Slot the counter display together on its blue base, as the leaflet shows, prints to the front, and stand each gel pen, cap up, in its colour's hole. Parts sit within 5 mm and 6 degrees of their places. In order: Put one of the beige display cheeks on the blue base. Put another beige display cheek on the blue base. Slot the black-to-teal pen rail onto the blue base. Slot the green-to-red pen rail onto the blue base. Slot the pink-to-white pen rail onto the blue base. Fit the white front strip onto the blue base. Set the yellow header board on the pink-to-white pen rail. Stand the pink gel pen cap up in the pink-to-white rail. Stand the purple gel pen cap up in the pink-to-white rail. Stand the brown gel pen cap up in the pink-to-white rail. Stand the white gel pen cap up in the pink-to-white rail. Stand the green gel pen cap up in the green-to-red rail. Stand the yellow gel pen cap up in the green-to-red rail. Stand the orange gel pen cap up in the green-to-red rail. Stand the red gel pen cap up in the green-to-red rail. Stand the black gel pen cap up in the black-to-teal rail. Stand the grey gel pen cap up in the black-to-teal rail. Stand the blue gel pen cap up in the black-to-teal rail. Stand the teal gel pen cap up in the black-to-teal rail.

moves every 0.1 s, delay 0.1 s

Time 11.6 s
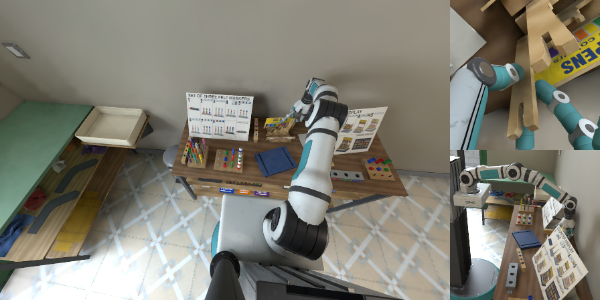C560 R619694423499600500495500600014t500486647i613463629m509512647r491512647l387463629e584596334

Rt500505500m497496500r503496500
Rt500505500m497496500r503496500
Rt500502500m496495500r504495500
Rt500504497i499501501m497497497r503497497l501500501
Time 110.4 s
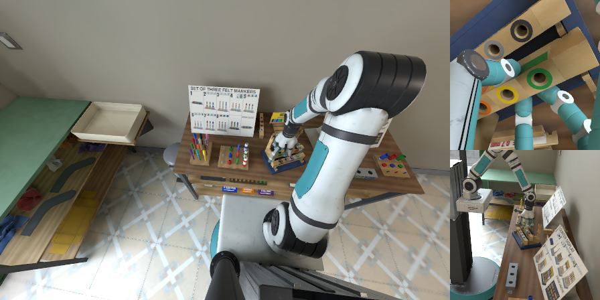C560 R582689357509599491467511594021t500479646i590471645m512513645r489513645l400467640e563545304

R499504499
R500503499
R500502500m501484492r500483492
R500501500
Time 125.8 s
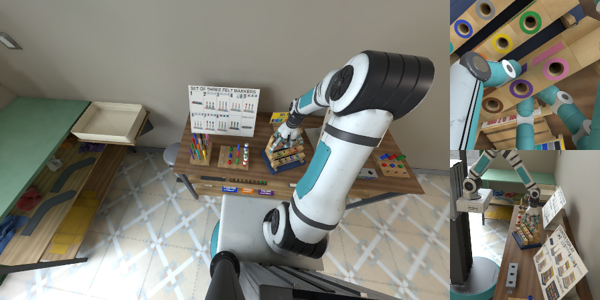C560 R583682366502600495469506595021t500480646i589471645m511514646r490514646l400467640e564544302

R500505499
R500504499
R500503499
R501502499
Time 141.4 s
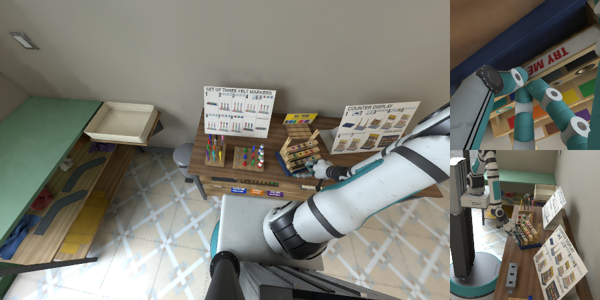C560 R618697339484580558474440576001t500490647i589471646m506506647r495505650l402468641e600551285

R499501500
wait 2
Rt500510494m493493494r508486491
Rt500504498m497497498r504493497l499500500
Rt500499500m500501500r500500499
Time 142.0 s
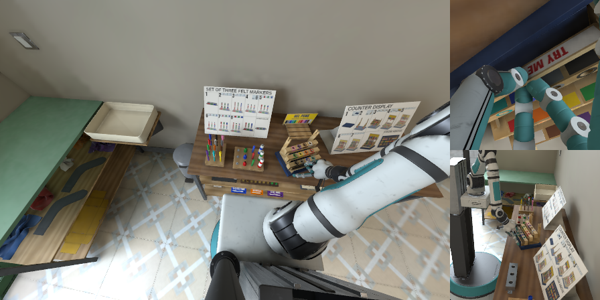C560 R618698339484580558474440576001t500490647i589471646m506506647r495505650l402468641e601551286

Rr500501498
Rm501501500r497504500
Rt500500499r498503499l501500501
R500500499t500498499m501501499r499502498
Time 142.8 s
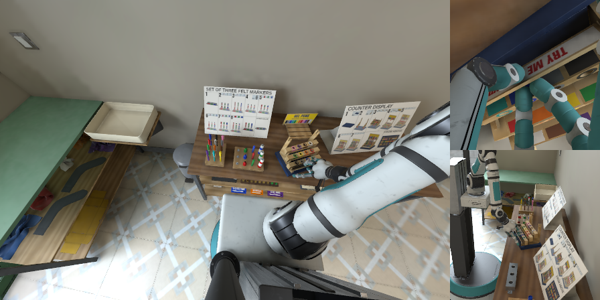C560 R618698339484580558474440576010t500485647i591471645m509509646r492509647l401468641e601551286

Rt500502500i512496491m499500500l496499496
Ri510497492m499500500l496498496
Ri505498495l494498494
Rl494498495
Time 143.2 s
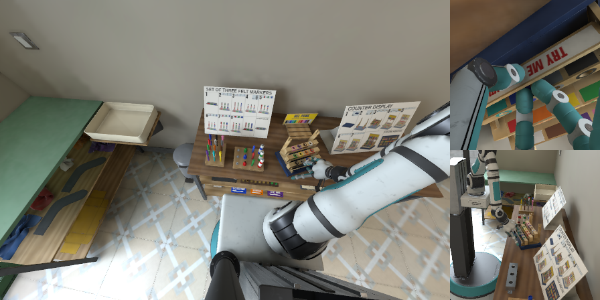C560 R618698339484580558474440576013t500486647i608465634m509511646r491511647l393466635e601551286

R500498500i504498496
R500496500i504499496
R499494500
R499494501i504499496
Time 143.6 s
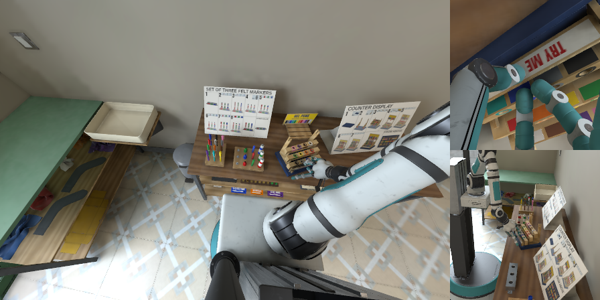C560 R618697339484580558474440576012t500486647i609464632m509511646r491511647l387463629e600551286

R499495502i502499498
R498496503
R498496504
R498496504i504499496
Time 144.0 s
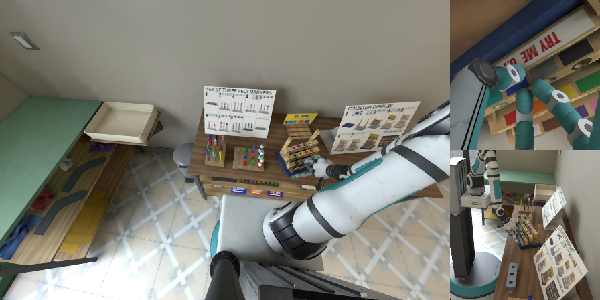C560 R618695340484580558474440576012t500486647i609465633m508511646r491511647l387463629e599550285

hold
hold
R500495499i502499498
R500491499
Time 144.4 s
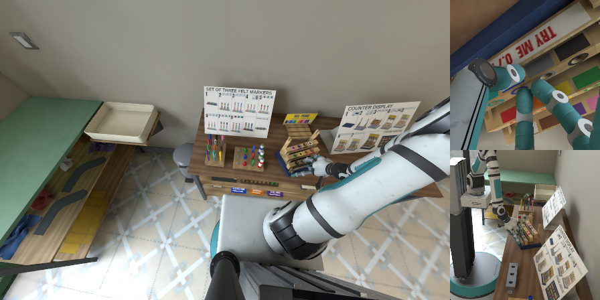C560 R617695341484580558474440576012t500486647i609465633m508511646r491511647l387463629e598549286

R500485499
R499481499i504499496
R499483500
R499488500
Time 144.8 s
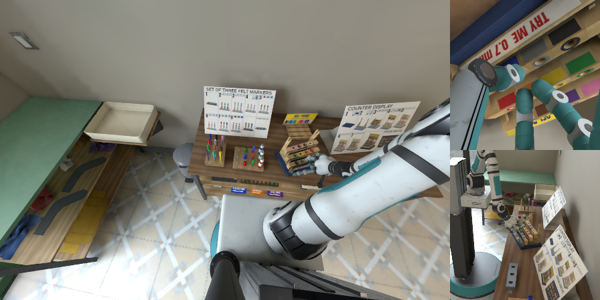C560 R618690341484580558474440576012t500486647i609465633m508511646r491511647l387464629e593545283

R500494500
hold
hold
hold
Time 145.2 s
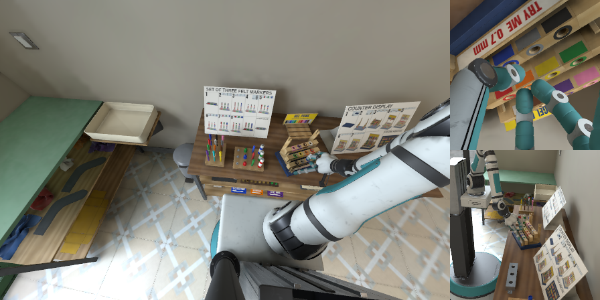C560 R617686341484580558474440576012t500486647i609465633m508511646r491511647l387464629e591544281

B500499500
B500490500
B500476500
B500462500
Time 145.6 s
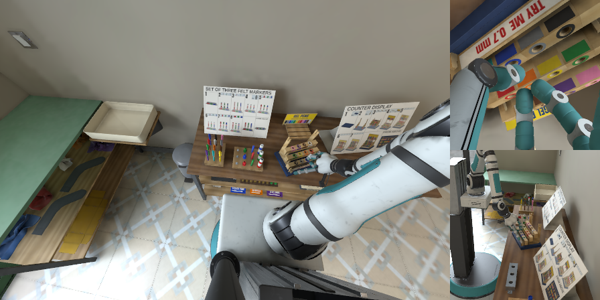C560 R618685341484580558474440576012t500486647i609465633m508511646r491511647l387464629e592543281

B500455500
B501457500
B501468500
B500484500
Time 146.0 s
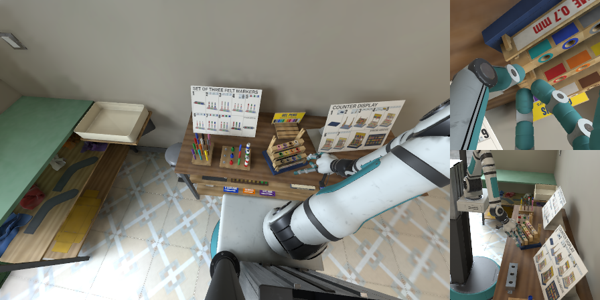C560 R617686342484580558474440576012t500486647i609465633m508511646r491511647l387464629e590544282

hold
hold
hold
hold
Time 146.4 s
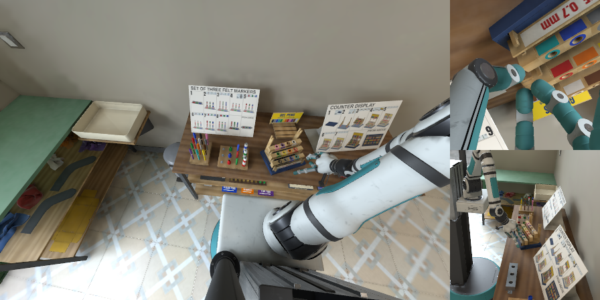C560 R617686342484580558474440576012t500486647i609465633m508511646r491511647l387464629e592543281

hold
hold
hold
R499493499t500499500m500501500r500501500
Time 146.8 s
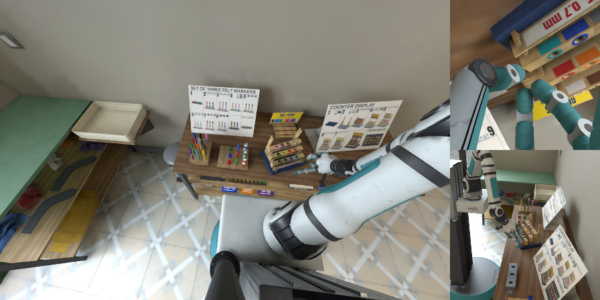C560 R617686341484580558474440576012t500486647i609465633m508511646r491511647l387464629e591544281

R500485499t500496500m502503500r498503500
R500473499
R499463500
R498457501
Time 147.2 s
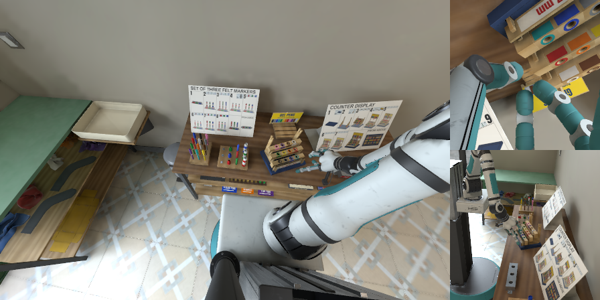C560 R617677341484580558474440576018t500483647i609465633m510514646r490514647l387464629e586540278

R497456504499500500500
R491460514497501500500
R485469526495502499500
R479485538493503498500
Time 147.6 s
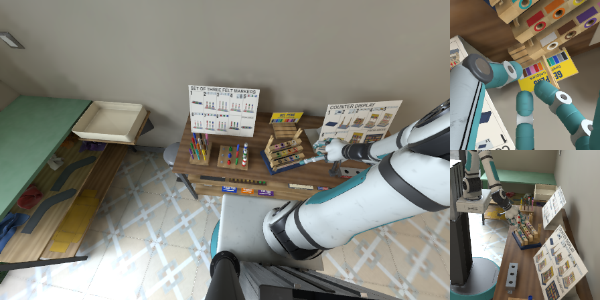C560 R616661344485581556474442577019t500482647i609465633m510514646r489514647l387464629e572533270

R475498547491504498500
R474506551490504498500
R476508553490505498500
R480509554490505498500
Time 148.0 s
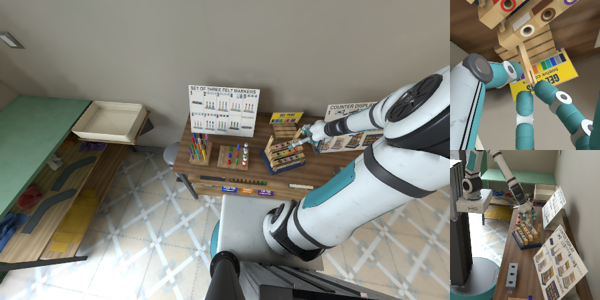C560 R604659366491590544477456587020t500482647i609465633m510514646r489514647l387464629e567533276

R484509555490505499500
R489510556489505499500
R493510557489506499500
R499510555489506499500
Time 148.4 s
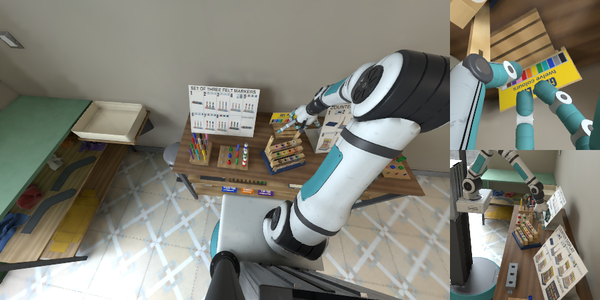C560 R598663387496595530482470594020t500482647i609465633m510514646r489514647l387464629e569541295

R504510552490505499500
R507508546491504499500
R509507540492504499500
R511506537493504500500
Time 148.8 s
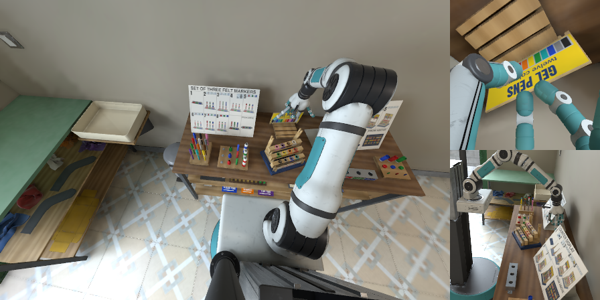C560 R599669412500599512490488599020t500482647i609465633m510514646r489514647l387464629e572557316

R511508534493503500500
R510513530494503500500
R508516525496502500500
R505515514498501500500
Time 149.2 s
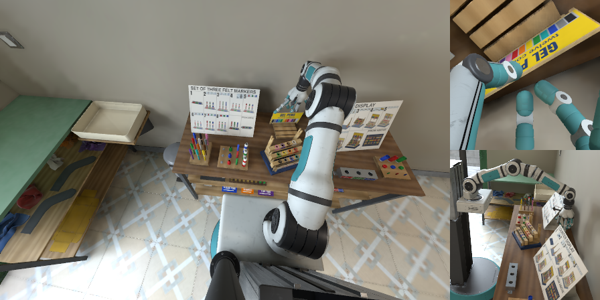C560 R603674426500600501495499600020t500482647i609465633m510514646r489514647l387464629e575578330

R502511504
R500505500
hold
hold
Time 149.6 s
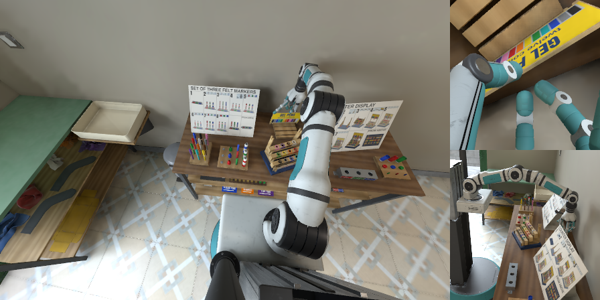C560 R604678428500600500495500600020t500482647i609465633m510514646r489514647l387464629e576588334

R500500499
R501504499
R501510499
R501517499
